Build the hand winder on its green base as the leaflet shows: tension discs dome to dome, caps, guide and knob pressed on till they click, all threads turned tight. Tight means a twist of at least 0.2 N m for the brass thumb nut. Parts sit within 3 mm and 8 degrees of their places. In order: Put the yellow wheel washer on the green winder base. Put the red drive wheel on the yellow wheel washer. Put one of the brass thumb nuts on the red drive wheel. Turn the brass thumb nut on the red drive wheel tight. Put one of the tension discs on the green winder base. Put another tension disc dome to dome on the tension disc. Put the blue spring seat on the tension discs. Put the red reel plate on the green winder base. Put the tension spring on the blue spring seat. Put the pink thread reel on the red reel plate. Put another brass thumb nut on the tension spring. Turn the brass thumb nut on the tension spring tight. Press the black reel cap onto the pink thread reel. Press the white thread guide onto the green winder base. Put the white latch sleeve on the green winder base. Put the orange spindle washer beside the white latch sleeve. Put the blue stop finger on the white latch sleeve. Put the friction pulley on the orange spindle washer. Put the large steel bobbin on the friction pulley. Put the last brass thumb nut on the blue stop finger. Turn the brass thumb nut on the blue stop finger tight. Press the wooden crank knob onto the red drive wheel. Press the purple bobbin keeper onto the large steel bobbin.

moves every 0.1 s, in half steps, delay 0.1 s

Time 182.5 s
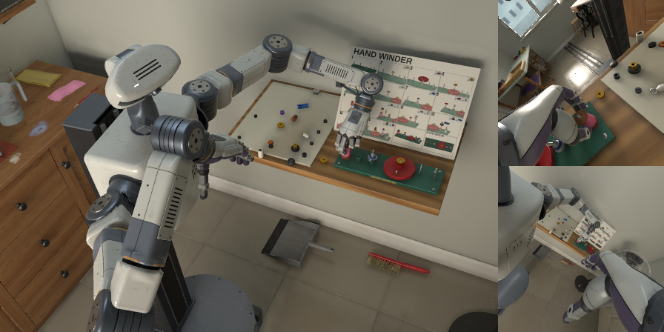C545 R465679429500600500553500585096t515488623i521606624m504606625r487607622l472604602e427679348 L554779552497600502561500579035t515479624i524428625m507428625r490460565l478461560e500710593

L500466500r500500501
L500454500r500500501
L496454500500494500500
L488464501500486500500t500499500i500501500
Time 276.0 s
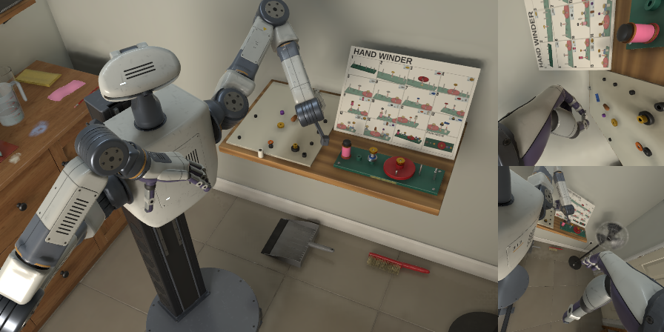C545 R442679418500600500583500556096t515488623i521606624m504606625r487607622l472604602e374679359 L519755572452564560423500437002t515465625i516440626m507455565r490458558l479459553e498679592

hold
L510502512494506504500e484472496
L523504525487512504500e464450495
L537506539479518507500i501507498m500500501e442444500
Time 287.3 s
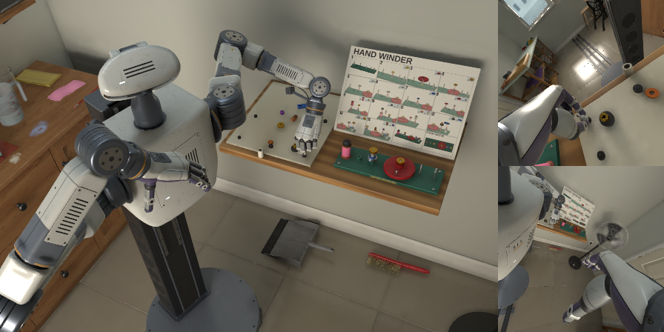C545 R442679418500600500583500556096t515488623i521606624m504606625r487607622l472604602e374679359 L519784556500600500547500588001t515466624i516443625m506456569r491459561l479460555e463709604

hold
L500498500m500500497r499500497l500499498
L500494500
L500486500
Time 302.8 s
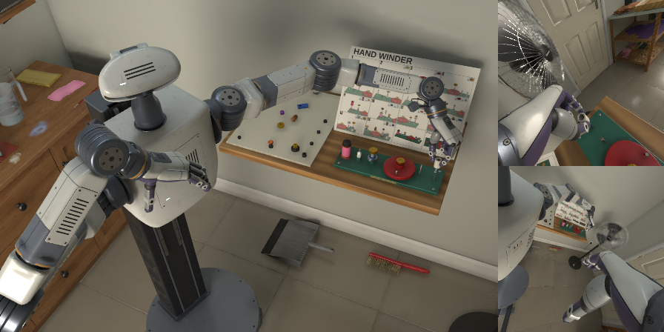C545 R442679418500600500583500556096t515488623i521606624m504606625r487607622l472604602e374679359 L618770518483597480436504576006t515469624i516440625m506455565r490457557l479459552e535711565

L502502496506500505500
L503504495505500507500
L501506498504500504500
L500506500
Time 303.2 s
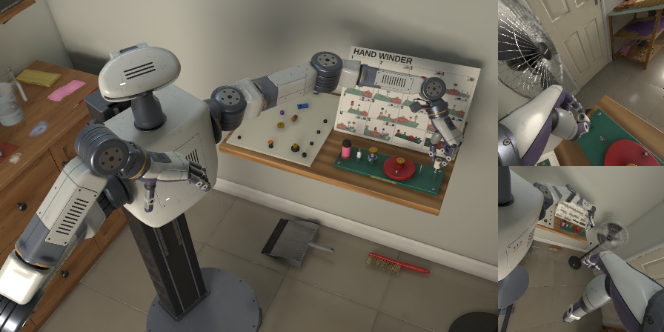C545 R442679418500600500583500556096t515488623i521606624m504606625r487607622l472604602e374679359 L618770518480596483436500576006t515469624i516440625m506455565r490457557l479459552e536712562

L500506500
L500508500
L500508500
L500508500
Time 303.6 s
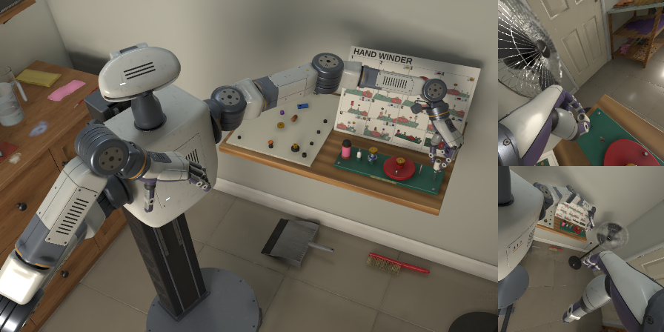C545 R442679418500600500583500556096t515488623i521606624m504606625r487607622l472604602e374679359 L618771518480597484436499576006t515469624i516440625m506455565r490457557l479459552e536712562

L500510500
L500512500
L500512500
L500512500e502496496
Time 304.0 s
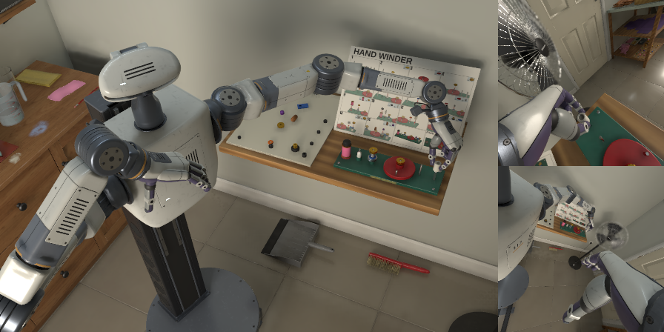C545 R442679418500600500583500556096t515488623i521606624m504606625r487607622l472604602e374679359 L618774518480597484435499576006t515469624i516440625m506455565r490457557l479459552e537713561

L500514500
L500512500
L500514500
L500512500
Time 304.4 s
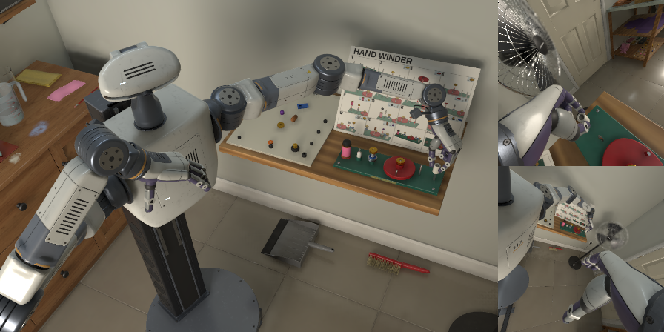C545 R442679418500600500583500556096t515488623i521606624m504606625r487607622l472604602e374679359 L618776518479597484435499576006t515469624i516440625m506455565r490457557l479459552e537712561

L500512500
L500512500
L500512500
L500512500
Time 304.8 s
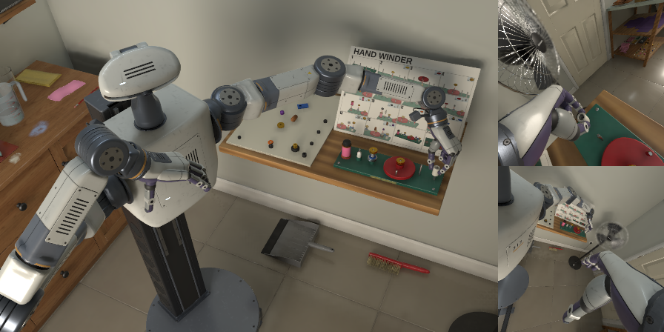C545 R442679418500600500583500556096t515488623i521606624m504606625r487607622l472604602e374679359 L618778518480597484436499576006t515469624i516439625m506455565r490457557l479459552e537713560

L500512500
L500514500
L500514500
L500514500
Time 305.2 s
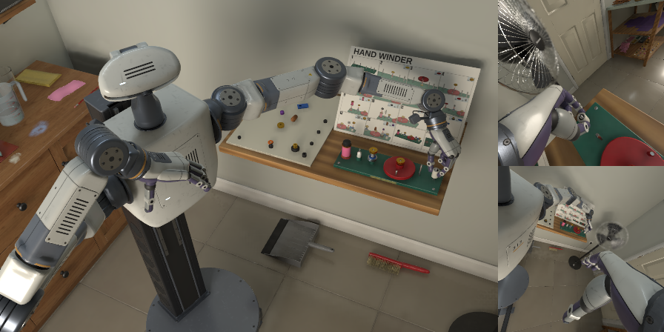C545 R442679418500600500583500556096t515488623i521606624m504606625r487607622l472604602e374679359 L618781518480597484436499576006t515469624i516440625m506455565r490457557l479459552e538715559

L500512500
L500510500
L500508500
Lt500497499i501504499
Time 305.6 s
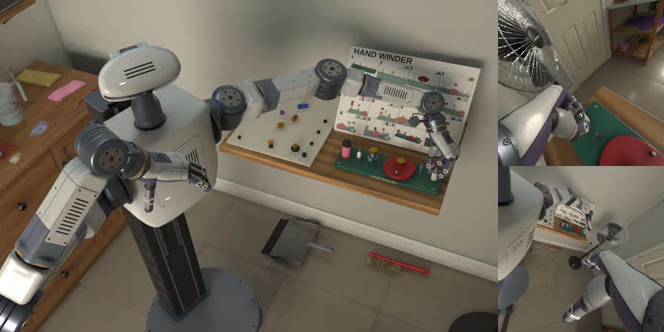C545 R442679418500600500583500556096t515488623i521606624m504606625r487607622l472604602e374679359 L618783518480597484435499576006t515469624i516440625m506455565r490457557l479459552e538715559

L500502500t501500500i500501500
Lt500502500i500498500
Lt500504500i499496500
Lt500504500i500495500
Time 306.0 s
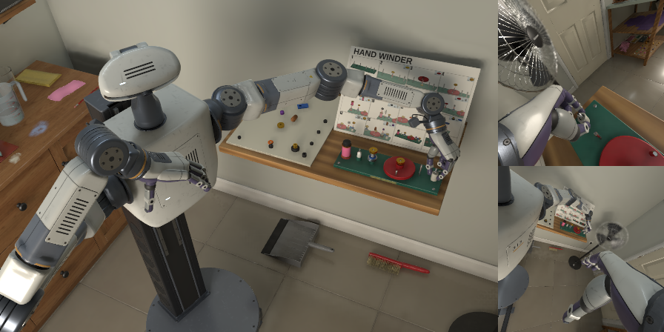C545 R442679418500600500583500556096t515488623i521606624m504606625r487607622l472604602e374679359 L618784518480597484436499576008t516470624i516438626m506455565r490457557l479459552e538716558

Li500495500m500500501r500501501l500500501
Lt500501500i500497500m500499503r500502504l500501502
Lm500501506r500501504l500502505
Lm500501506r500501503
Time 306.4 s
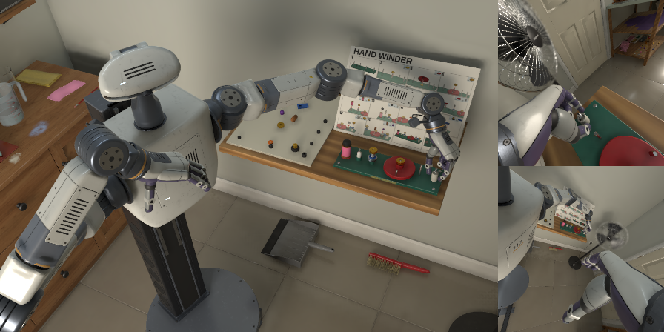C545 R442679418500600500583500556096t515488623i521606624m504606625r487607622l472604602e374679359 L618784518480597484435499576015t515474624i516433626m506455566r490458559l478459553e538716558

Li499500500m500500503r500500502l500500503
Lm500500502r500500502l501500502
Lm500500502r500500502
Lm500501503r500500502l500500502
L500496500m500500502r500500502l500500502
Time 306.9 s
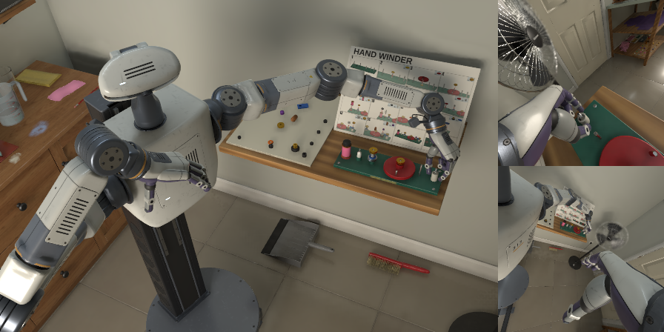C545 R442679418500600500583500556096t515488623i521606624m504606625r487607622l472604602e374679359 L618784518480597484435499576014t515474624i515432626m506456573r490459563l479461558e538716558

L500478500r500500502
L500458500
L500448500r500501501
L500450500
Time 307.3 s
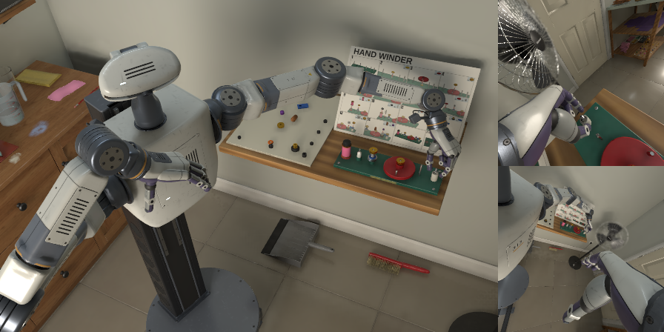C545 R442679418500600500583500556096t515488623i521606624m504606625r487607622l472604602e374679359 L618779518480597484435499576014t515474624i515432626m506456574r490459565l479461560e537714560

L500468500
hold
hold
hold
Lt500501500i500498500
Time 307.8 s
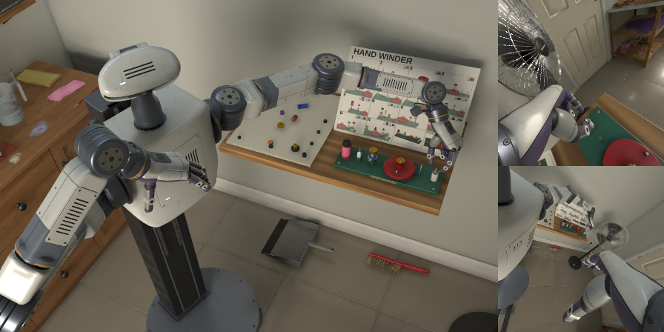C545 R442679418500600500583500556096t515488623i521606624m504606625r487607622l472604602e374679359 L618773518480597484435499576014t515474624i515432626m506456574r490460566l479461560e537712561

Lt499509502i499489502
Lt499522502i499476501
Lt500531500i500469499
Lt501529497i501474496
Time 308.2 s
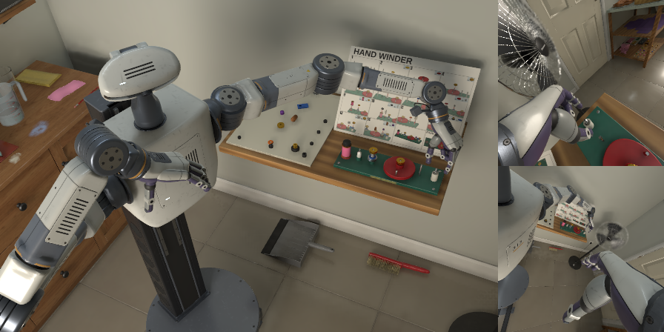C545 R442679418500600500583500556096t515488623i521606624m504606625r487607622l472604602e374679359 L618773518480597484435499576037t514488627i514415628m506456574r490460566l479461560e537712561

hold
hold
hold
hold
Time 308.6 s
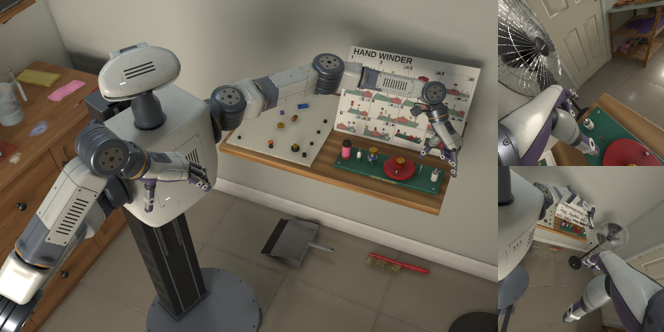C545 R442679418500600500583500556096t515488623i521606624m504606625r487607622l472604602e374679359 L618773518480597484435499576071t515512623i515395624m506456574r490460566l479461560e537712561

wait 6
L492494503500486500500
L486490506501476498500
L485490508501480498500
hold
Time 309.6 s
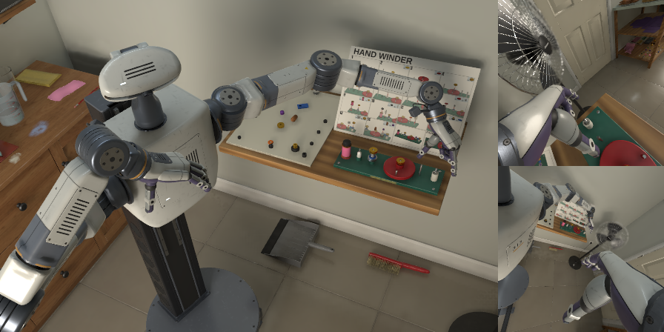C545 R442679418500600500583500556096t515488623i521606624m504606625r487607622l472604602e374679359 L617772519482597483428499570071t515512623i515395624m506456574r490460566l479461560e533709568

Le496510503
hold
Le498514499
Le498514499
